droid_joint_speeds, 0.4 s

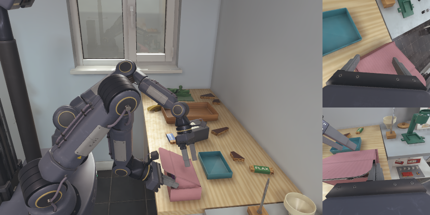R joints -24 47 -3 133 -145 62 161, 484 -99 83, 86 -5 -50, -6 -100 -1, 1. L joints 10 55 36 81 -30 44 -2, 579 5 103, 14 -49 -86, -55 -76 35, 97. Torso joints 533. Base. Camera 287 -776 736, 18 89 -42, 98 -18 3

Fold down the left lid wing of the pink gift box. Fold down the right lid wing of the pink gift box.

[0.01, -0.01, 0.00, 0.01, -0.01, -0.01, 0.00, 0.87, 0.20, 0.37, 0.32, -0.29, 0.21, 0.33, -0.62, 0.11, 0.000, 0.000, 0.000, 0.000]
